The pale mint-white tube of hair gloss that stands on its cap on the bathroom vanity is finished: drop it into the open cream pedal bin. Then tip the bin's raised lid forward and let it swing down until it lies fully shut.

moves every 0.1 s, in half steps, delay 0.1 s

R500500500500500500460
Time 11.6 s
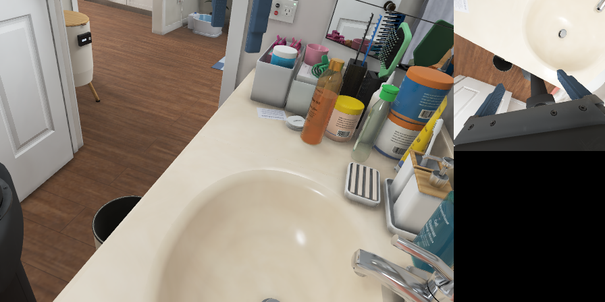C535 R509535375500600500544500410110

R509502511502500499460
R526506528501498497460
R545510549502496496500
R562510567504494492460
R572512575506494491460
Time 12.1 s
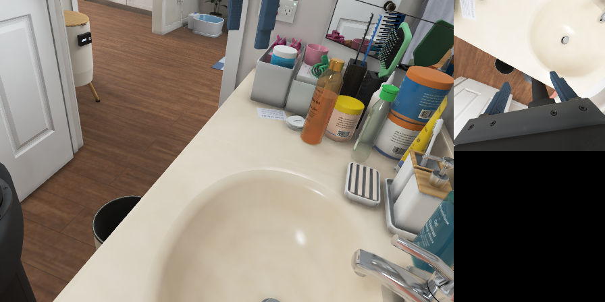C535 R516537382502600501545500411072

R576514581506494491472
R579516582506494491500
R578514585505494489500
R576514581505494489500
R578514585506494491500
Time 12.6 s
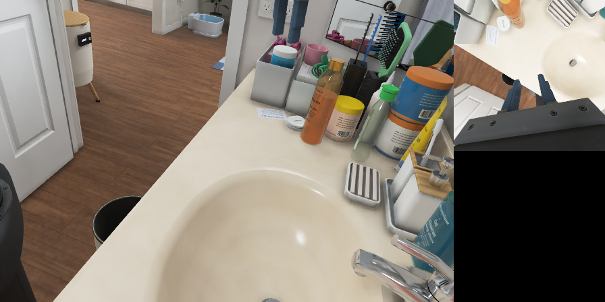C535 R537541405510599506551500414036

R578514580506496491500
R577514583505494489500
R576514581507494488500
R578514580508494490500
R578514580506494491500
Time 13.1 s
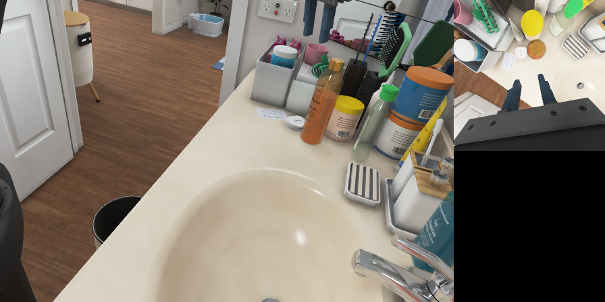C535 R557545428518598512555500417036

R577516583505494489500
R573528576505494489500
R567546568504494492500
R558566558502496499500
R539576537499498503500
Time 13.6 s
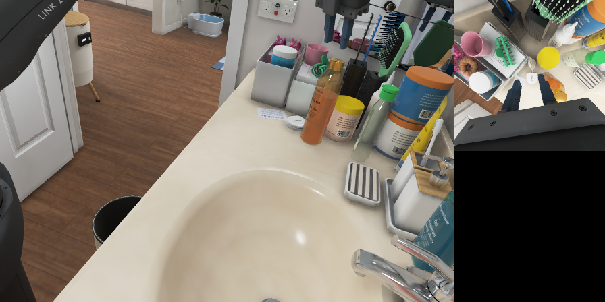C535 R577553448524596517560499420036

R525568519498500504500
R514550510
R505526504
R502508499500500500500
hold
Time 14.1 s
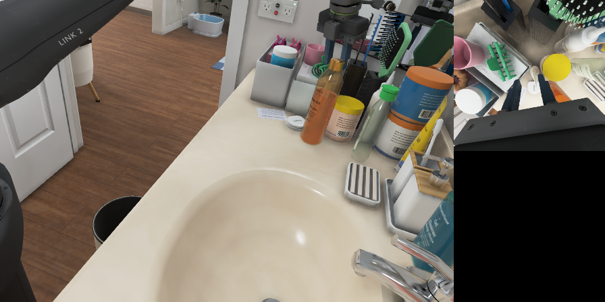C535 R582567453521596515560500420036

hold
R499502498498500501500
R501512490496502505500
R503526483494502509500
R508542487
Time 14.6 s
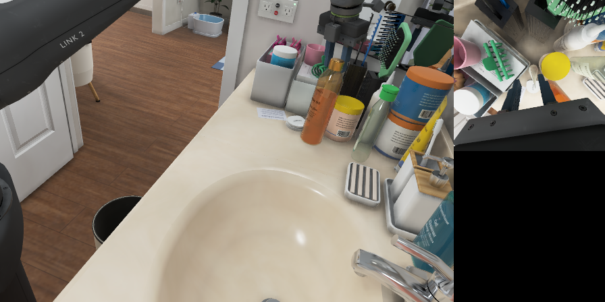C535 R582569451519597513559499419036

R509554499498500501494
R508546504
R505534504
R504516502
R503506501500500500494
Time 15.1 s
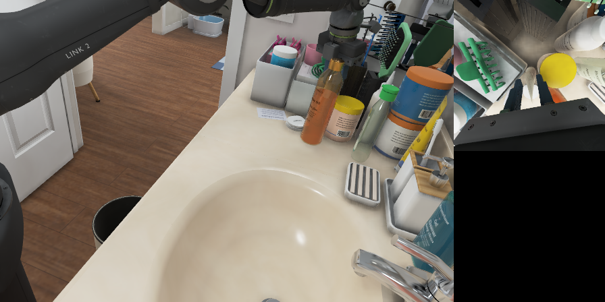C535 R584580450517598512559499419030

R500500500
R500500500500500500494
hold
R500500500500500500494
hold
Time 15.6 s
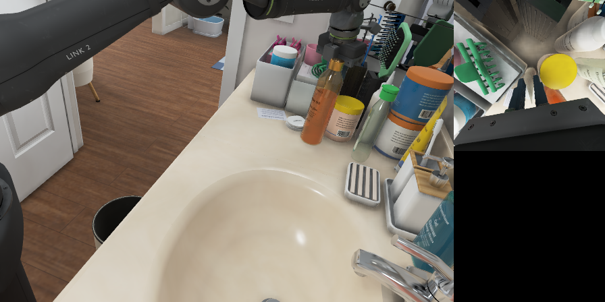C535 R584580451517598512559499419012

R500500500500500500496
hold
R500500500500500500497
R500500500500500500497
R500500500500500500497
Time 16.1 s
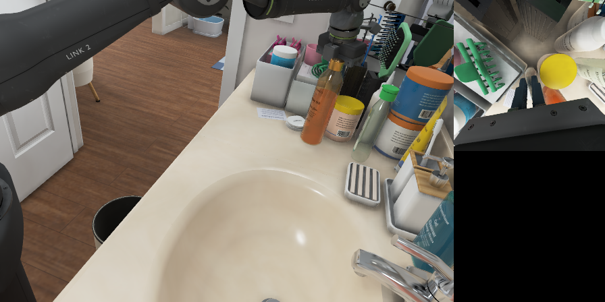C535 R584580451517598512559499419011

R500500500500500500497
R500500500500500500497
R500500500500500500497
R500500500500500500497
R500500500500500500497
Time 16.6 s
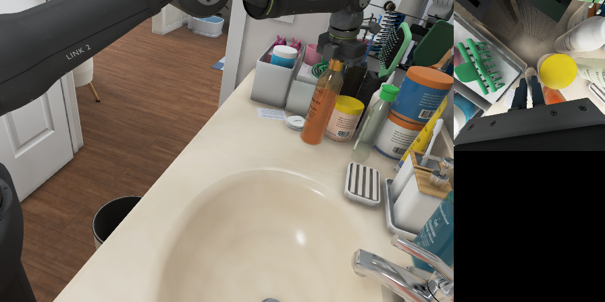C535 R584580451517598512559499419011

R500500500500500500497
R500500500500500500497
R500496500500500500497
R500478500500500500497
R498454501500500500504
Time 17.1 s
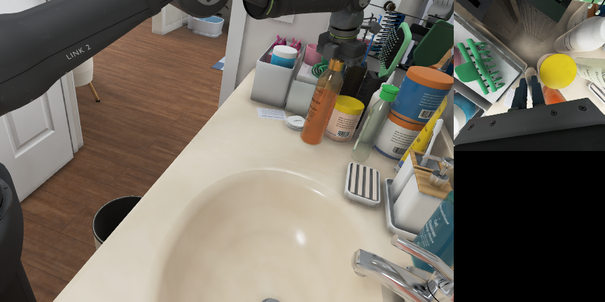C535 R584579450517598511559499419011

R496428501
R488412501
R468420499
R451446499
R453472498
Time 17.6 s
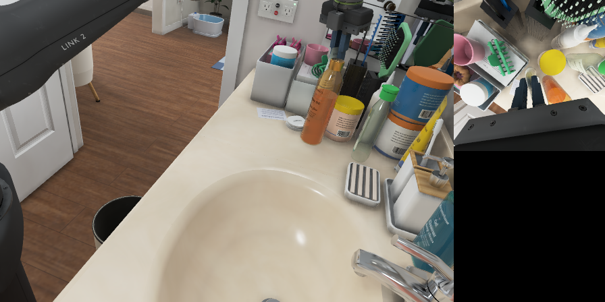C535 R579560451517598512559499419011

R464490497
R480498499
hold
hold
hold
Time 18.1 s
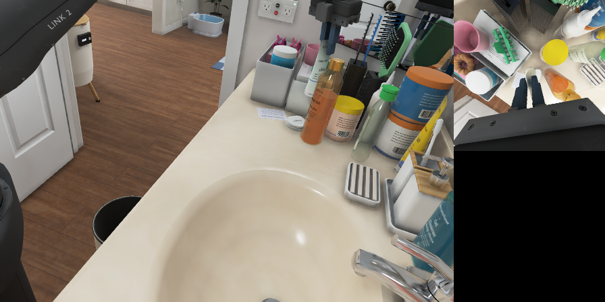C535 R573558450517598511559499419011

R477498501500498500500
R449498503500496500500
R421498504498494501500
R405502501498492504500
R391498503498492504500
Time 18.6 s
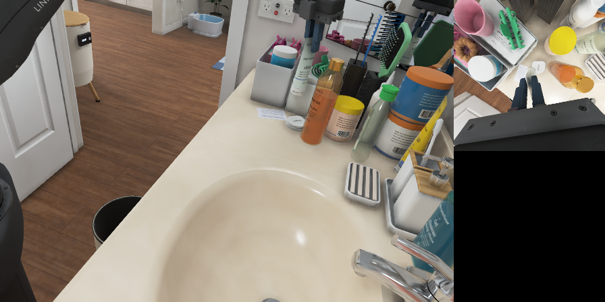C535 R560558451516598511562499421011

R390498501497492502500
R387500503497492502500
R391502503498492504500
R392508505496490505500
R391514503495490503500
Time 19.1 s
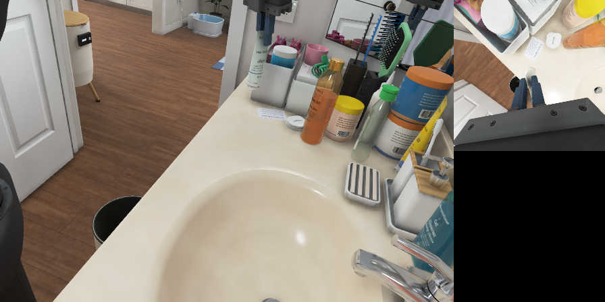C535 R529558451514599511568498427011

R394524503497490502500
R396532502498490504500
R400544502498490504500
R406554503498490504500
R413568503498490504500
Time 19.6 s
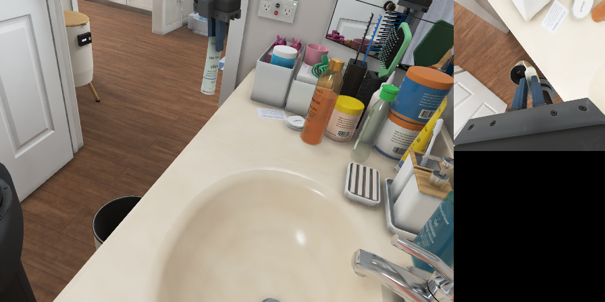C535 R501568452510599509575498434011

R420576503497490502500
R429584502497490502500
R436590502498490504500
R446594502498490504500
R453596502497492502500
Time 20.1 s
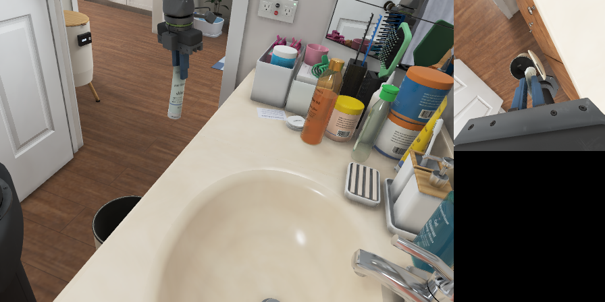C535 R481590452507600507581498441011

R457600500497492502500
R460600501497492502500
R460602501498492504500
R458604502498490504500
R460600501498490501500
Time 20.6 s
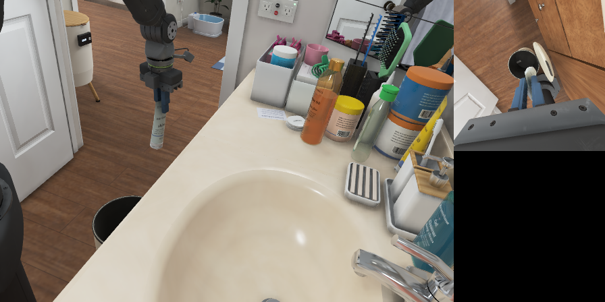C535 R469618453504600505585499448011

R458602499498492501500
R458602499497492502500
R460600501497492502500
R461602502498492504500
R462600501499492503500
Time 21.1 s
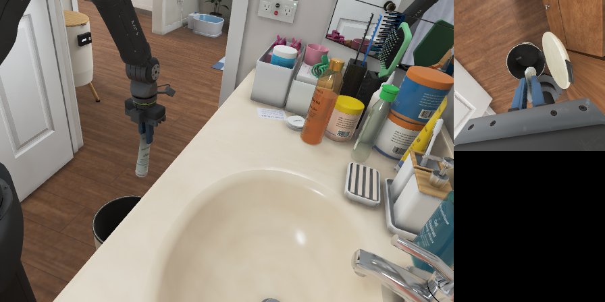C535 R458647453502600502589499455011

R465602502498490501500
R468604499497490502500
R473604499
R478604500499494503500
R481606501
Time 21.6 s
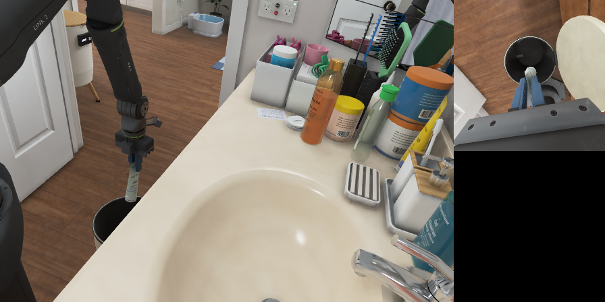C535 R449675453500600500592500461011

R484608501
R490596499
R494588499
R497564499
R498540501500500500523
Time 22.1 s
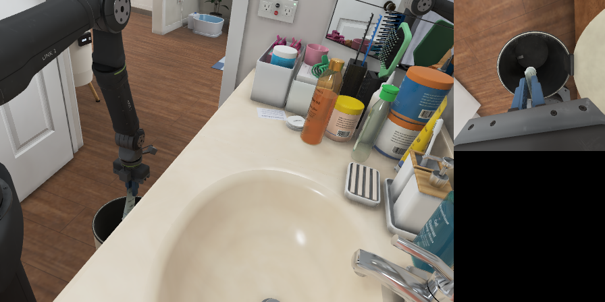C535 R446702453500600500593500463011

R499518503
R500504500
hold
hold
hold
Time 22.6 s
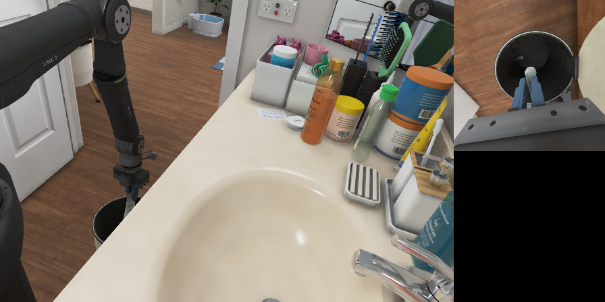C535 R446706453500600500593500463011

hold
hold
hold
hold
hold
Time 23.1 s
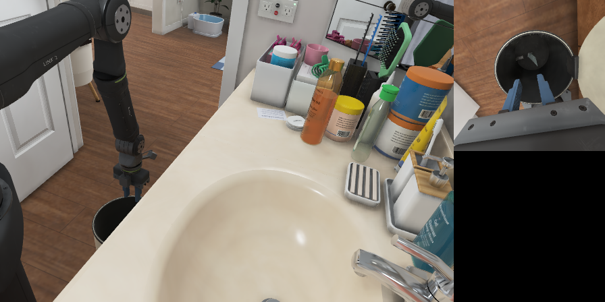C535 R446706453500600500593500463034

hold
hold
hold
hold
hold
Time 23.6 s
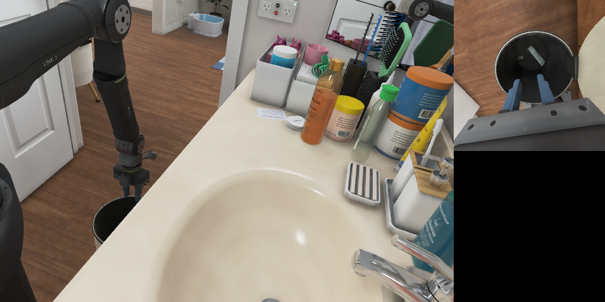C535 R446706453500600500593500463034

hold
hold
hold
hold
R503478498500500500540
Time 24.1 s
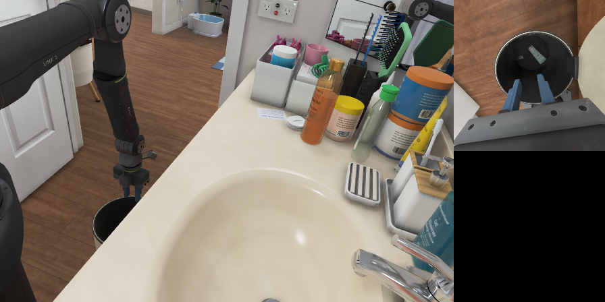C535 R446706453500600500593500463034

R508450494500500500540
R513424491500500500540
R516408487500500500540
R517396486500500500540
R517394486499500498536
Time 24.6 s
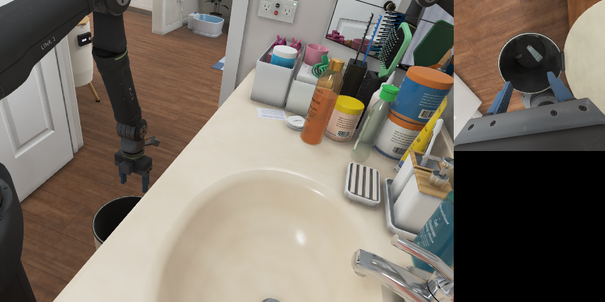C535 R449688450500600500593500463074

R522394483
R526398478
R536400471
R544410466
R554432459
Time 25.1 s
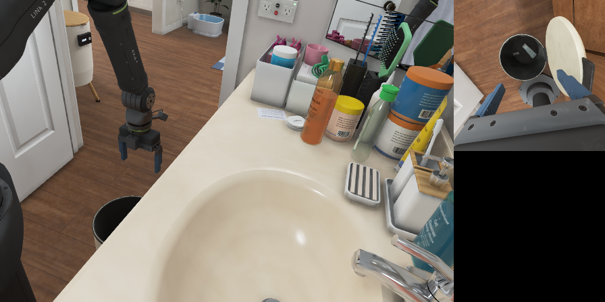C535 R457659444500600500593500463110

R561454454
R549480462
R534494472
R517500486500498500500
hold
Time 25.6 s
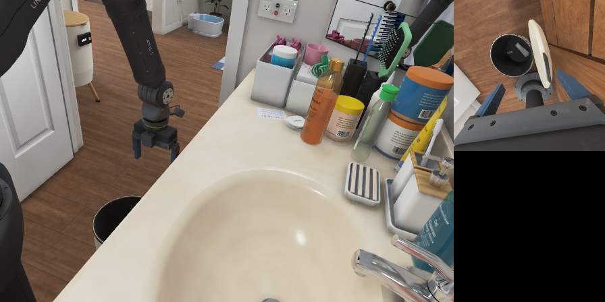C535 R469651435500600500593500463110

hold
hold
R498522501
R498542501
R495548503
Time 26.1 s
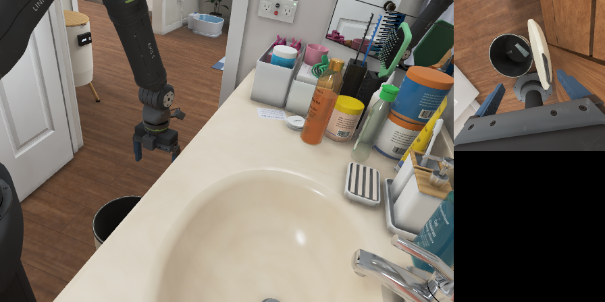C535 R469654435500600500593500464110

R487540506
R471524510
R456506517
R443500523
R434500527
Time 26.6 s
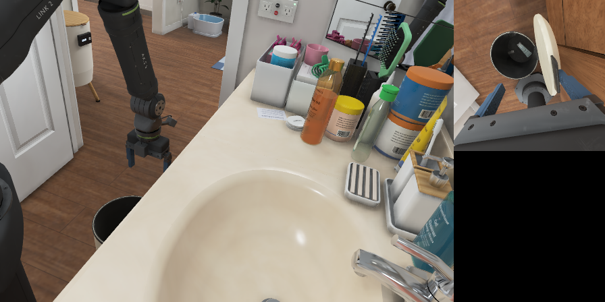C535 R462661438500600500593500464110

R430506528
R428512529
R428518529
R430520528
R439520524
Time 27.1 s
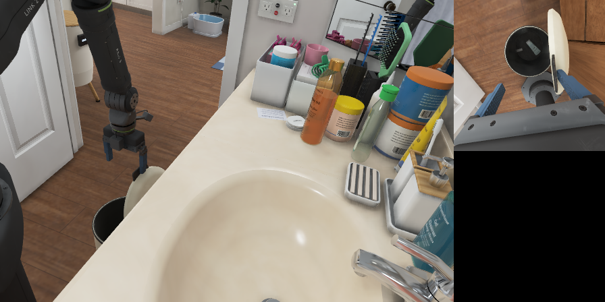C535 R443664445500600500593500464110

R455518518
R473512511
hold
R500500500
hold
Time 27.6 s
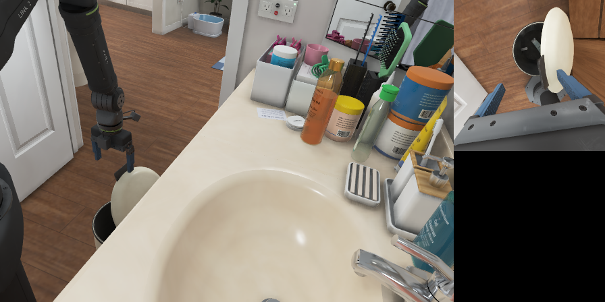C535 R434667449500600500593500464110

hold
hold
hold
R500480500
R500456500
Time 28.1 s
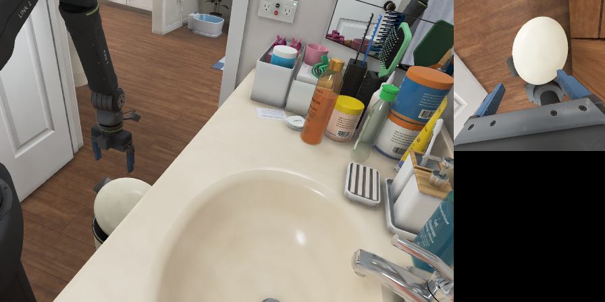C535 R434667448500600500593500464110

R500430500
R500414500
R500412500
R500422500
R500444500
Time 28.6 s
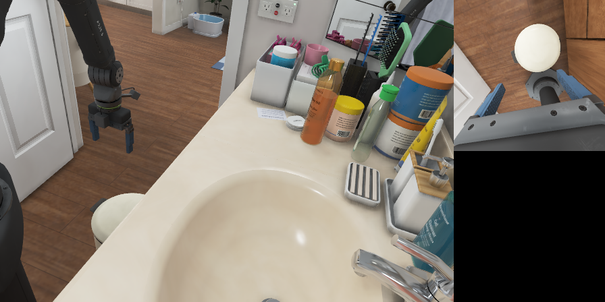C535 R434646449500600501593500464110

R500466500
R500484500
hold
hold
hold
